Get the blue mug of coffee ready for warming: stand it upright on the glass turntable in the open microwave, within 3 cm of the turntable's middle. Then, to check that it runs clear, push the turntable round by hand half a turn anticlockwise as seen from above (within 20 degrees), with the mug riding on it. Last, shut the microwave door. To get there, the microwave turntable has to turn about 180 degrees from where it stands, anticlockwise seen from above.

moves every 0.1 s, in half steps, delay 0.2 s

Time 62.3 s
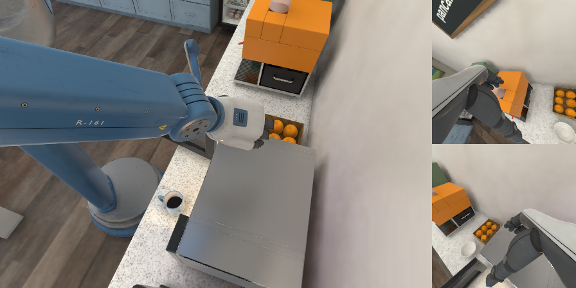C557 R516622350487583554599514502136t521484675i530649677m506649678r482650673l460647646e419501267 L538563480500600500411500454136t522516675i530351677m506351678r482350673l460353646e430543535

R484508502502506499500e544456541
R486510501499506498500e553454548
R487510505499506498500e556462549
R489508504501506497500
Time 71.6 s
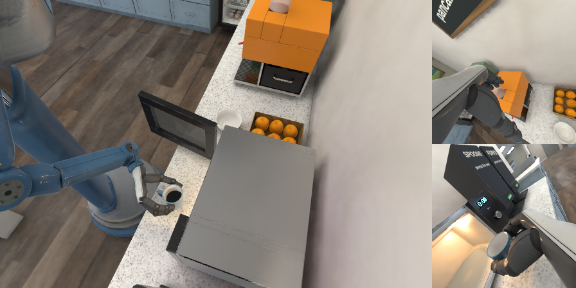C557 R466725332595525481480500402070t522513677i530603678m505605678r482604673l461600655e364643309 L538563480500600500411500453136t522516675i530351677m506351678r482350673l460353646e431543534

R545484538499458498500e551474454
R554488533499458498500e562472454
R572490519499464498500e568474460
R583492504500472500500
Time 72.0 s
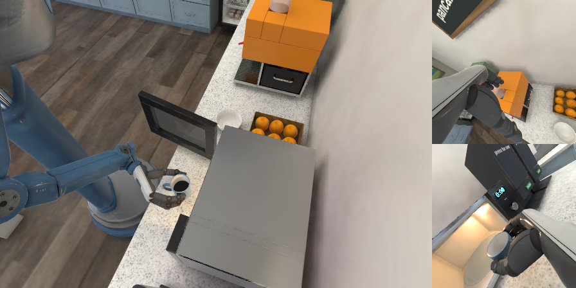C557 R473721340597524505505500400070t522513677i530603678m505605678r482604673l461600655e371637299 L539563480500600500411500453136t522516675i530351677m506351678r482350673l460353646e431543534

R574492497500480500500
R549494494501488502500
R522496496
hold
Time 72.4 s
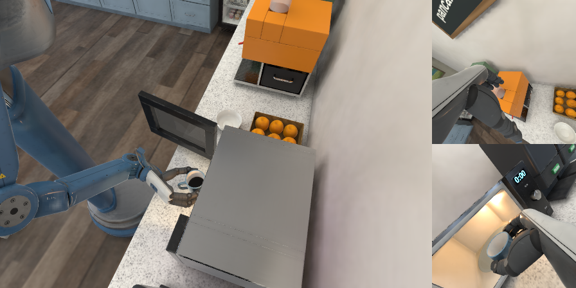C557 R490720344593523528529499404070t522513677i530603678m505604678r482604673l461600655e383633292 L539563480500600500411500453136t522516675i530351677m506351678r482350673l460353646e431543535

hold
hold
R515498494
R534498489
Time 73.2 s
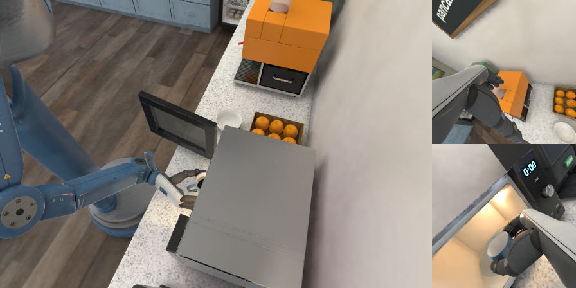C557 R500720342592524530531500405070t522513677i530603678m505604678r482604673l461600655e388632292 L538563480500600500411500453136t522516675i530351677m506351678r482350673l460353646e431543535

R576496475
R574498475
R574498475
R574498475t500536495i499482497m501489498r501494498
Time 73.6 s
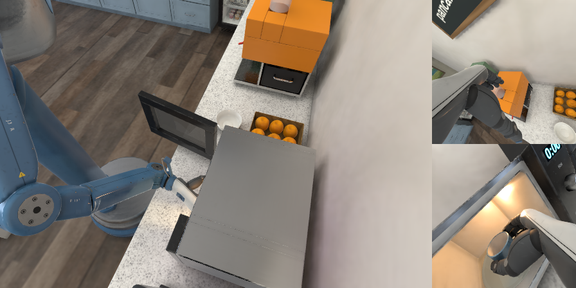C557 R516721337593523530531500405070t522513677i530603678m505604678r482604673l461600655e397632293 L539563480500600500411500453136t522516675i530351677m506351678r482350673l460353646e430543535

R572496476
R567498478e548504518
R551502482
R532508489
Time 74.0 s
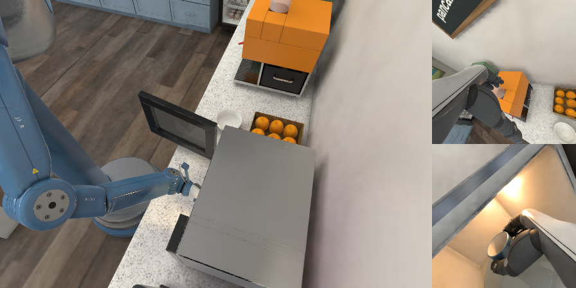C557 R533721332592523530531500405070t521513677i529603678m505604678r482604673l461600655e405633296 L538563480500600500412500453136t522516675i530351677m506351678r482350673l460353646e430543535

R511514496
R500514500
R494508502
hold
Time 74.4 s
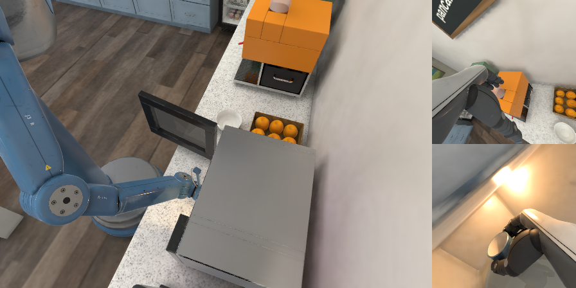C557 R541724329592524530531500405070t521513677i529603678m505604678r482604673l461600655e410635300 L539563480500600500411500453136t522516675i530351677m506351678r482350673l460353646e430543535

R496496501500500500500
hold
hold
Rt501528497i500487497m501491498r501496499
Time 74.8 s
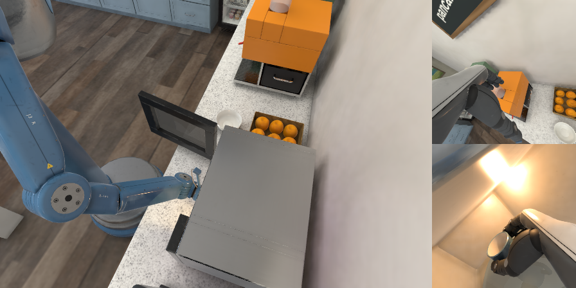C557 R541725329592524530531500405070t521513677i529603678m505604678r482604673l461600655e410636301 L538563480500600500411500453136t522516675i530351677m506351678r482350673l460353646e430543535

Rt500509499i500495499m500497499r500499500
Rt500499500i500501500m500501500r500501500
Rl500501500
Ri500501500m500501500r500501500l500502500
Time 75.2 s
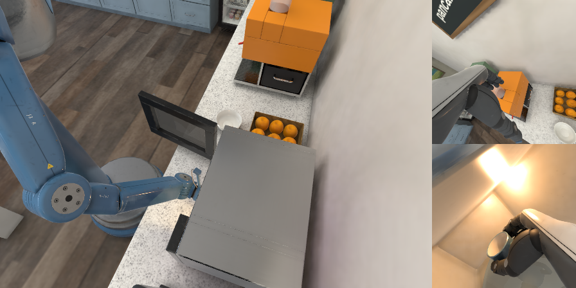C557 R541726329592524530531500405071t521512677i529603678m505604678r482604673l461600655e410636301 L539563480500600500411500453136t522516675i530351677m506351678r482350673l460353646e430543535

Rt501500500i500501500m500501500r500501500
Rt501498500i500503500m500503500r500503500l500504500
Rt501496500i500509500m500509500r500508500l500509500
Rt500495500i500515500m500514500r500515500l500515500
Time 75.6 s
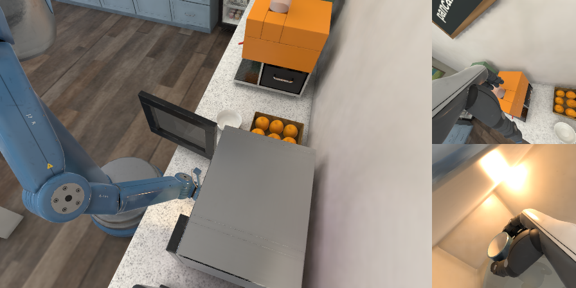C557 R541725329592524530531500405075t521510677i529605678m505606678r482605673l461602655e410635301 L538563480500600500411500453136t522516675i530351677m506351678r482350673l460353646e430543535

Rt500494500i500516500m500514500r500516500l500519500
Rt500493500i500513500m500512500r500514500l501516500
Rt500491500i500511500m501511500r500511500l501512499
Rt500490500i500510500m501511500r500511500l501508498
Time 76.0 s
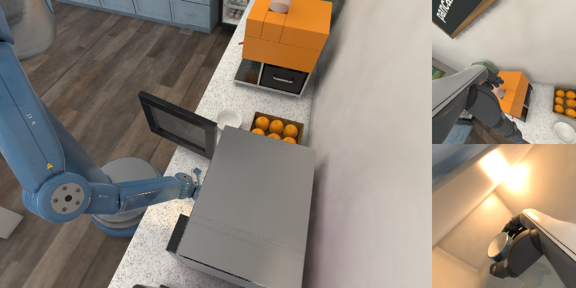C557 R541725329592524530531500405094t521505677i529620679m505620678r482620673l461618655e410635301 L538563480500600500411500453136t522516675i530351677m506351678r482350673l460353646e430543535

Ri500508500m500508500r500508500l499509497
R494496500t500498500
R481494495t500501500
R464492490t500503500
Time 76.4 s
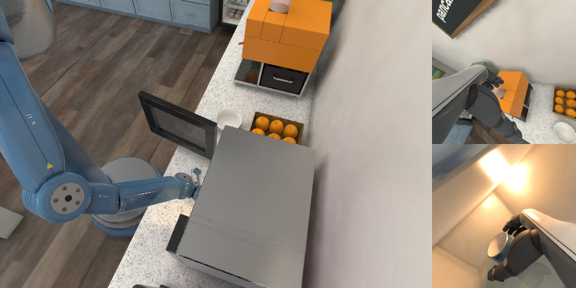C557 R541725329592524530531500405119t521493677i529633679m506634678r482634673l461633653e410635301 L539563480500600500411500453136t522516675i530351677m506351678r482350673l460353646e430543535

R445492485t500503500l500502499
R435490487497498499500t500503500
R425488499490496502500t500502500e473480470
R417484519483492505500e475478469
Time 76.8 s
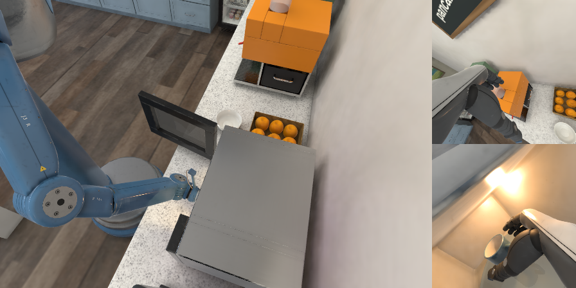C557 R535725327592524530531500405118t522496677i529635679m505635678r482635673l461635652e406634297 L539563480500600500411500453136t522516675i530351677m506351678r482350673l460353646e430543535

R413486536478490504500e473482474
R412486545474488506500e472486479
R419488547474488506500e476488483
R430488540478488504500
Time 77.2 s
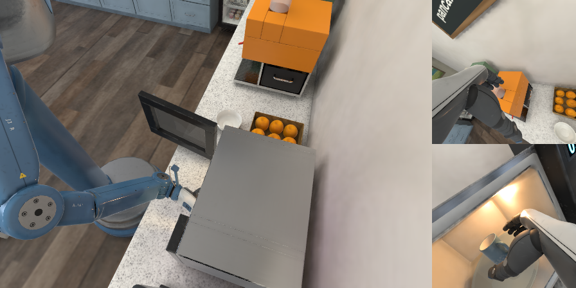C557 R518723330590531530535491407116t522498677i529635679m505635678r482635673l461634652e400629290 L538563480500600500411500453136t522516675i530351677m506351678r482350673l460353646e430543535

R446492532484490502500
R461494522490492502500
R481494512496496500500
hold
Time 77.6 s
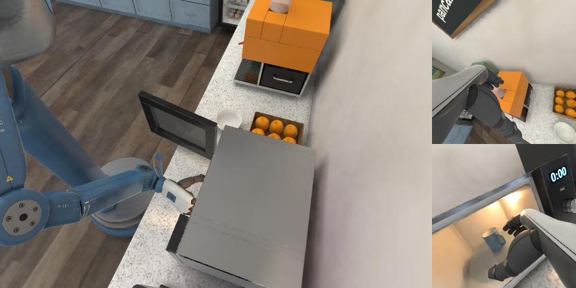C557 R504721338586541531542478412116t522497677i529635679m505635678r482635673l461634652e394626286 L538563480500600500411500453136t522516675i530351677m506351678r482350673l460353646e430543535

hold
hold
Rt500501500i500501499
Rt523511502i501511497m500506500r500501500
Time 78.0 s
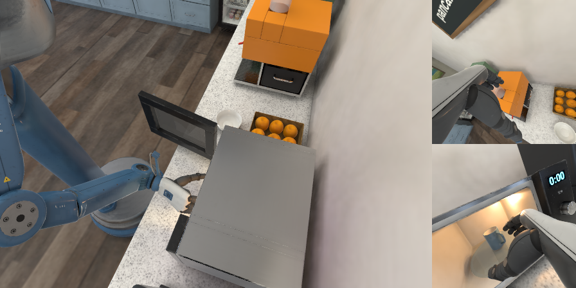C557 R502721339585542531543476413116t522497677i529635679m505635678r482635673l461634652e394626286 L539563480500600500411500454136t522516675i530351677m506351678r482350673l460353646e431543535

Rt564549493i503529490m500520499r499514498l498506497
R496498501t580587469i506554472m500550491r497538490l493516492
Rt551611442i507552467m501562479r495549482l488526484
Rt496602437i505532476m501551474r494550471l485532476
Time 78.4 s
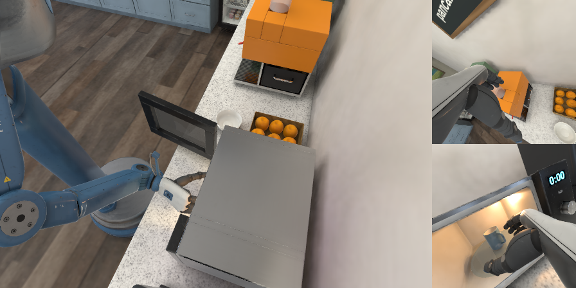C557 R502721339585541531543476413112t551512679i531648675m505643678r482639673l461634652e394626286 L538563480500600500411500453136t522516675i530351677m506351678r482350673l460353646e430543535

Ri502512489m501525482r496531477l489526477
Rt480527482i501505494m500513488r499509492l494512488
Rt492504500i495488511m500496504r500495504l498504495
Rt495481513i487447535m499441527r501467521l500489508
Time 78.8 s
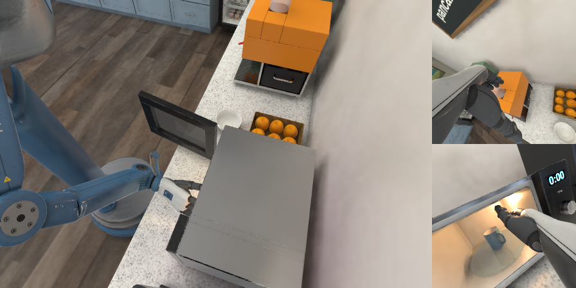C557 R502721339585541531543477413045t591638611i537699643m506709653r476700644l447666631e394626286 L538563480500600500411500453136t522516675i530351677m506351678r482350673l460353646e430543535

Rt484460518i487401540m500373508r505398517l506448523
Rt469443510i492395522m502367454r509368466l518399500
Rt456442495i500422501m504419429r509401430l522402454
Rt467457491i502464495r505463436l510443441
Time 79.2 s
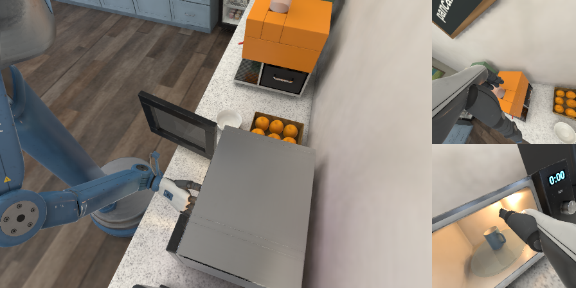C557 R502721339585542532544477413000t576626622i525648677m505643678r477655668l446652639e394626286 L538563480500600500411500453136t522516675i530351677m506351678r482350673l460353646e430543535

Rt481478494i501488497m501497483r501496473l508488459
Rt491495494i500495499m500499496r500500492
R498496501498500501500t498498498i500496499l501501494
R500498504492498501500t498498498m500500499
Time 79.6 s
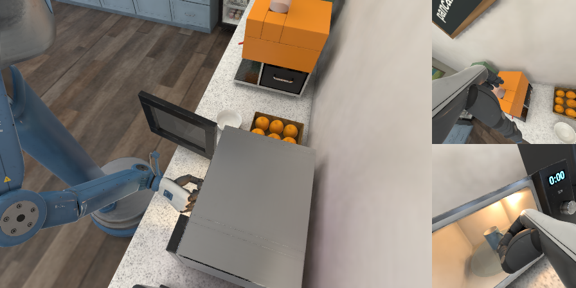C557 R502721339585542532544476413000t534565618i524573678m509562607r486556597l467554590e394626286 L538563480500600500411500453136t522516675i530351677m506351678r482350673l460353646e430543535

R500500506486494503500t498498498i500499500
R504502509481490505500
R506502510475488508500
R508504514471488509500
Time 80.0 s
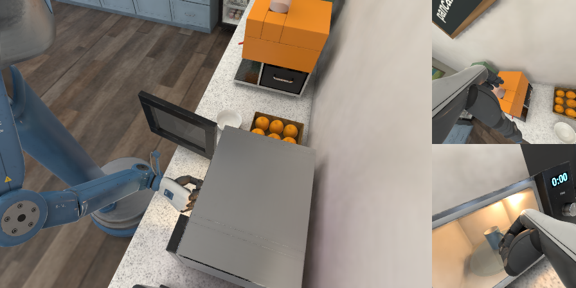C557 R502722340584544531545473415000t531563615i524569677m509562606r486557594l468555584e394626286 L538563480500600500411500453136t522516675i530351677m506351678r482350673l460353646e430543535

R508504514468486511500
R508504516468486511500
R508504516468486511500e533490496
R508506516468486511500
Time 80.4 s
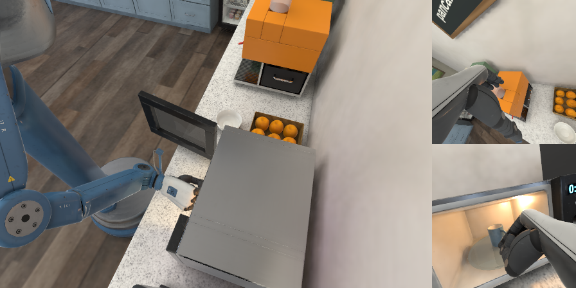C557 R503723342579554529553462424000t530563614i524568677m509562606r486557594l468555584e398624285 L539563480500600500411500453136t522516675i530351677m506351678r482350673l460353646e430543535

R508504514466484511500
R507506517468484511500
R508504516468486511500
R507506519468486511500
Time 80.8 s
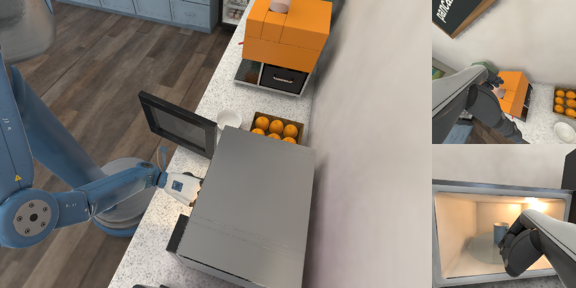C557 R505726345572566522563450441000t530563614i524568677m509562606r486557594l468555584e403622284 L538563480500600500411500453136t522516675i530351677m506351678r482350673l460353646e430543535

R507506519468486511500
R508506516468484511500
R508506516468484511500
R511506517468486511500
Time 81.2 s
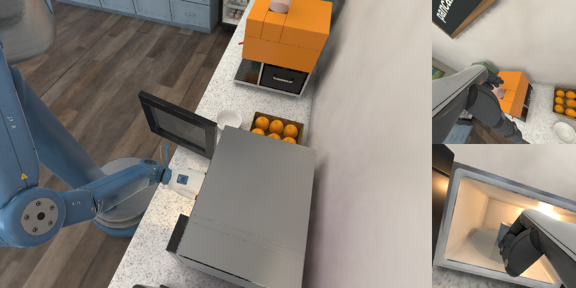C557 R507728348564576510574443464000t530563614i524568677m509562606r486557594l468555584e407621284 L538563480500600500411500453136t522516675i530351677m506351678r482350673l460353646e430543535

R511508517468486511500
R514508518468486511500
R514510518468486512500
R521510520468486512500
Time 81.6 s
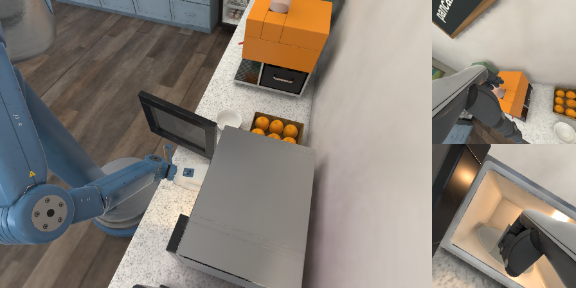C557 R510731350558581497580442486000t530563614i524568677m509562606r486557594l468555584e412621285 L539563480500600500411500453136t522516675i530351677m506351678r482350673l460353646e430543535

R526512518468486511500
R536516516471486509500
R542518514476488509500e540510530
R534518510483492507500e532510528
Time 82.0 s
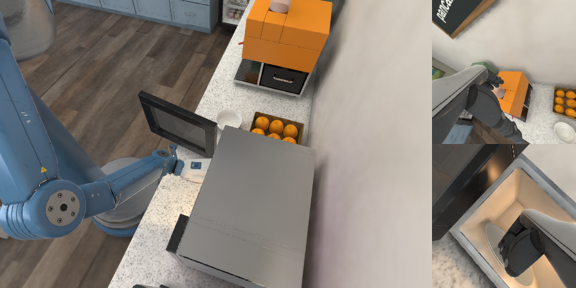C557 R514734353552583483585448507000t530563614i524568677m509562606r486557594l468555584e418622288 L538563480500600500411500453136t522516675i530351677m506351678r482350673l460353646e430543535

R522518506491496504500
R505520502
R498518501
hold
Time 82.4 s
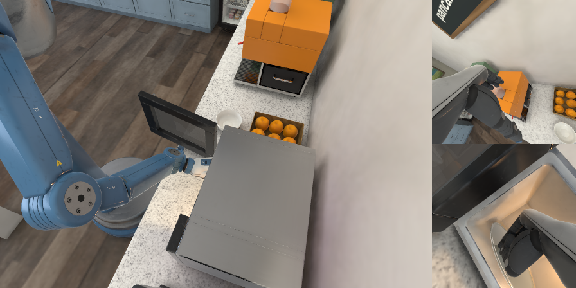C557 R522739355550583475587454519000t530563614i524568677m509562606r486557594l468555584e423624293 L539563480500600500411500453136t522516675i530351677m506351678r482350673l460353646e430543535

R496516495i501497499
Ri501495498
Ri501494498
R493514494499500503500i501496499
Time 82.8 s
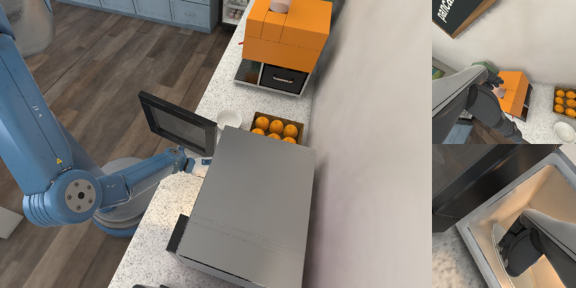C557 R522739356551583475586453520000t530563614i524572678m509562606r486557594l468555584e423625294 L538563481500600500411500453136t522516675i530351677m506351678r482350673l460353646e431543535

R482512486497502503500
R466510473493504505500i501496499
R457508455491506506500i501493498
R452506444487506505500
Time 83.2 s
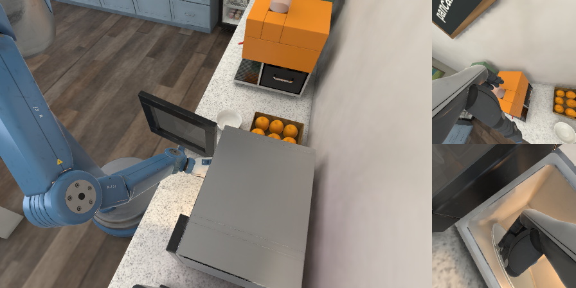C557 R521739355550582475586453520000t530563614i524571678m509562606r486557594l468555584e423625294 L539563480500600500411500454136t522516675i530351677m506351678r482350673l460353646e431543534

R456508436487508505500i501493498
R463508433487508505500
R473510431486508508500
R481510428486508508500
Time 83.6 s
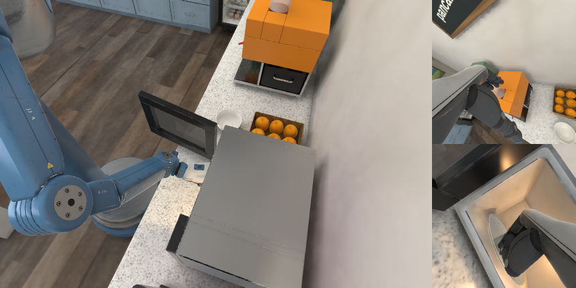C557 R513738345548581467588457520000t530563614i525567676m509562606r486557594l468555584e420621289 L538563480500600500411500453136t522516675i530351677m506351678r482350673l460353646e431543534

R491510426486510508500i500497499
R499512425486508508500
R508510428488508507500e515488494
R514510432488508507500
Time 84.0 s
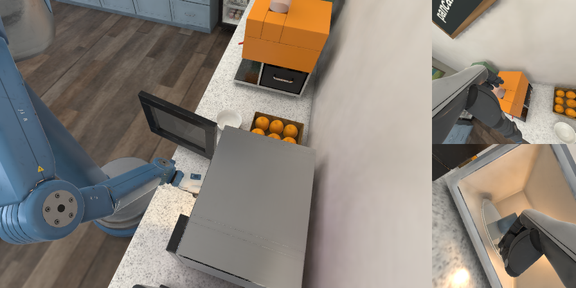C557 R510738330543579457590461519000t530563614i524568677m509562606r486557594l468555584e419617285 L538563480500600500411500453136t522516675i530351677m506351678r482350673l460353646e431543535

R515510445490506506500
R509508458494506507500i501494498
R501508476i501492497
R494508490499502503500i502491497
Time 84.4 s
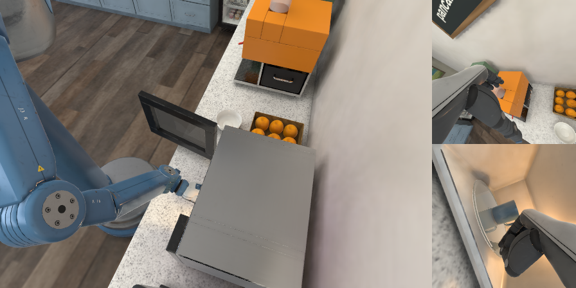C557 R514738317538576448592466518000t530563614i524571678m509562606r486557594l468555584e422614283 L539563480500600500411500453136t522516675i530351677m506351678r482350673l460353646e431543535

Ri502490496
Ri502491497
Ri501490497
R490506497i502485495
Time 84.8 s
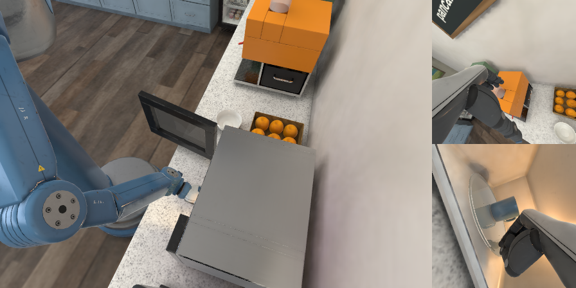C557 R515738314537576447593467517000t530563614i524572678m509562606r486557594l468555584e422613283 L538563480500600500411500453136t522516675i530351677m506351678r482350673l460353646e431543535

R490492502i502488496
R486478514503500501500i502489496
R477474546507496497500
R469480579515492494500i500502501
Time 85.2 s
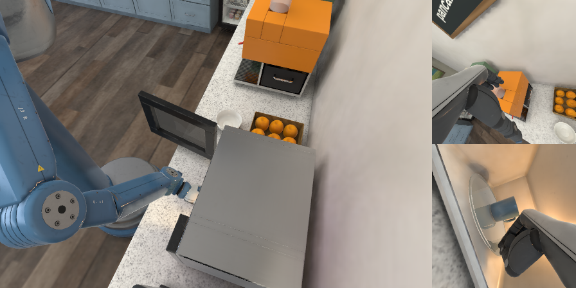C557 R514738314537576447593467517000t530563614i524567677m509562606r486557594l468555584e422613282 L538563480500600500411500454136t522516675i530351677m506351678r482350673l460353646e431543535

R473490601519490493500i499505502
R491492609520488492500i499506502
R516496607522488491500i499504501
R536500598522488491500e514532535
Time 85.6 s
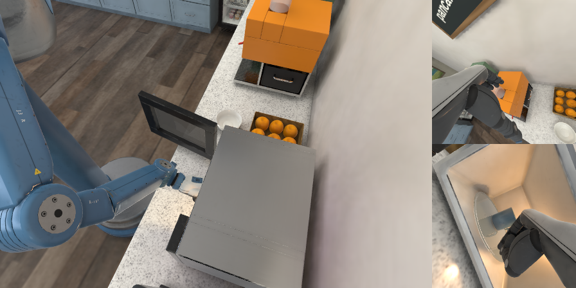C557 R510735328541579455591463518000t530562614i525564676m509562606r486557594l468555584e420614282 L538563480500600500411500453136t522516675i530351677m506351678r482350673l460353646e430543535

R542508576519490495500
R537512552516492496500
R519520527510494498500i500502501
R501522508
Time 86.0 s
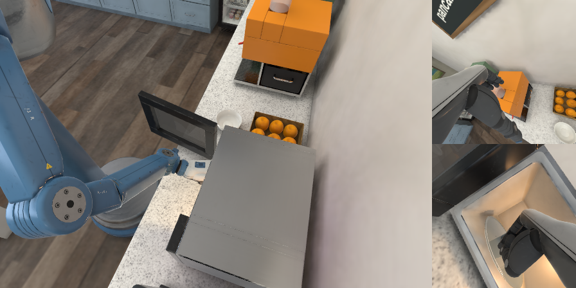C557 R516735349548582470588456520000t530562614i525565676m509562606r486557594l468555584e422620289 L538563481500600500411500453136t522516675i530351677m506351678r482350673l460353646e430543535

R483514489497500499500
R469508471494504500500i500501500
R462508453488506503500
R461508438485508506500
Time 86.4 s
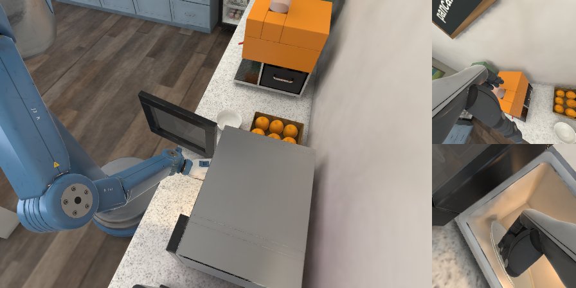C557 R519739353549583474587454520000t530562614i525568677m509562606r486557594l468555584e422623291 L539563480500600500411500453136t522516675i530351677m506351678r482350673l460353646e430543535

R464508430485510506500i499502501
R473510427485510506500i499503501
R483510423483510507500
R493510421484510508500i499501500
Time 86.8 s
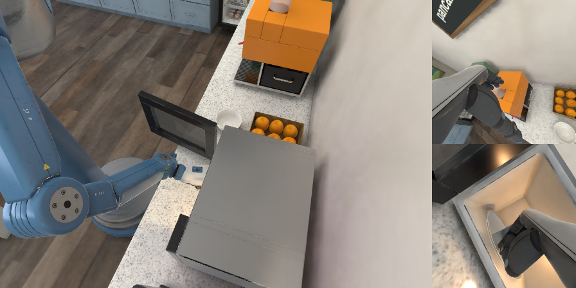C557 R511738341546581464589458519000t530562614i525567676m509562606r486557594l468555584e419620287 L538563480500600500411500454136t522516675i530351677m506351678r482350673l460353646e431543534

R504510423484508508500e514486492
R513508428484508508500e518488497
R515508440488508509500i499500500
R510506455492506507500
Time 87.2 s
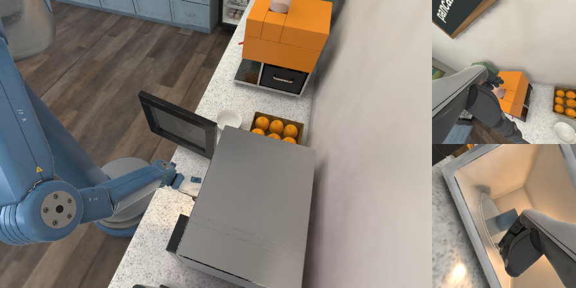C557 R509739328542579455591462518000t530562614i524570677m509562606r486557594l468555584e419616284 L538563480500600500411500454136t522516675i530351677m506351678r482350673l460353646e431543534

R499492477i500499500
R488478496497502503500i501495498
R469474525i501495498
R451480549i500499500
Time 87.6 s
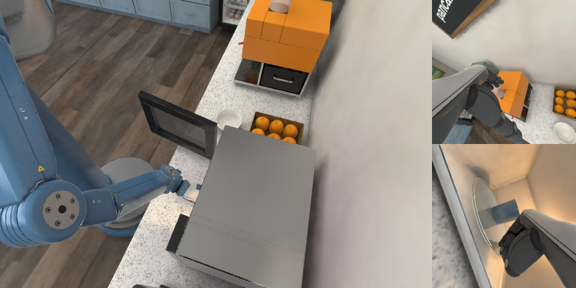C557 R513738317536577448593468517000t530563614i524572678m509562606r486557594l468555584e422613283 L539564480500600500411500453136t522516675i530351677m506351678r482350673l460353646e431543535

R433488569i500498500
R429490577i500499500
R426492580i500501500
R427492578i500502501e480538525
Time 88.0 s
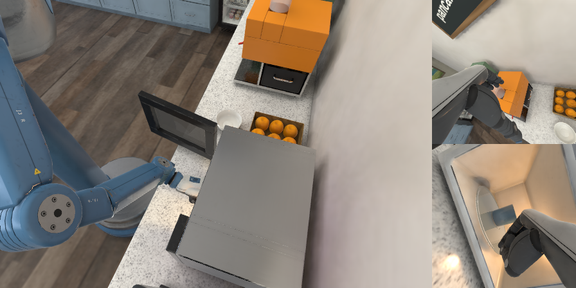C557 R506735323536577447593468517000t530563614i524568677m509562606r486557594l468555584e419614282 L539563480500600500411500453136t522516675i530351677m506351678r482350673l460353646e430543535

R433494571e482536526
R443494563e484534526
R454494548
R466496535
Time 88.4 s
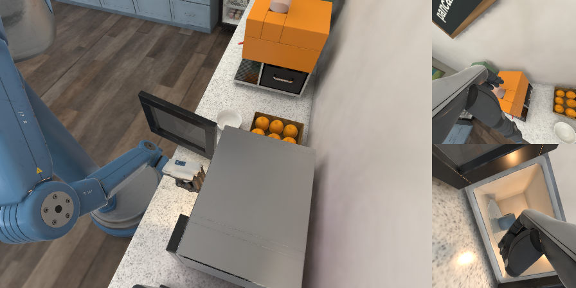C557 R490733341536577447593468517000t530562614i525567677m509562606r486557594l468555584e414621286 L538563481500600500411500453136t522516675i530351677m506351678r482350673l460353646e430543535

R481498518
R492498507
hold
hold
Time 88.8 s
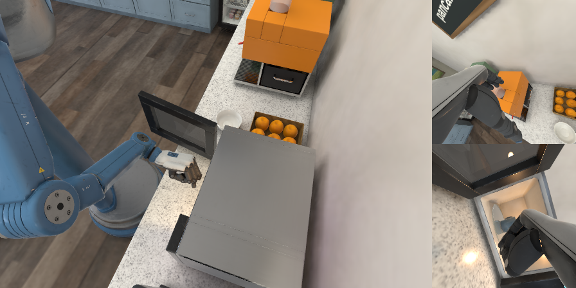C557 R483732348536577447593468517000t530563614i525568677m509562606r486557594l468555584e412625289 L538563480500600500411500454136t522516675i530351677m506351678r482350673l460353646e431543535

hold
hold
R490484513500498496500
R484468526503496492500
